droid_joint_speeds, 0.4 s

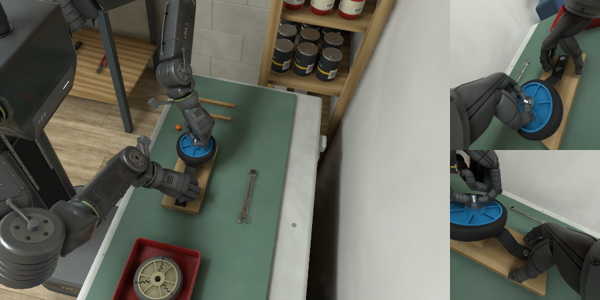R joints 94 40 -121 126 -154 54 -58, 454 -52 47, 1 37 -93, 100 -1 1, 65, tips 13 1 105, 18 78 105, 4 78 105, -11 79 102, -23 80 90. L joints 112 34 -127 122 53 -43 75, 467 59 97, -2 2 -100, -85 53 2, 3, tips 14 -27 90, 15 -49 92, 6 -37 58, -8 -34 52, -17 -33 47. Torso joints 724. Base. Camera 637 -547 886, -9 60 -79, 98 21 5

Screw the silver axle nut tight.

[0.00, -0.01, 0.00, 0.00, 0.00, 0.00, 0.00, 0.19, 0.000, 0.000, 0.000, 0.000, 0.000, 0.000, 0.000, 0.000, 0.000, 0.000, 0.000, 0.000, 0.000, 0.000, 0.000, -0.23, 0.12, 0.22, -0.41, 1.93, 0.24, -3.06, 1.00, 0.000, 0.000, 0.000, 0.000, 0.000, 0.000, -0.001, 0.000, -0.008, 0.000, 0.000, -0.006, -0.001, -0.003, -0.007, 0.001, 0.000, 0.000, 0.000]
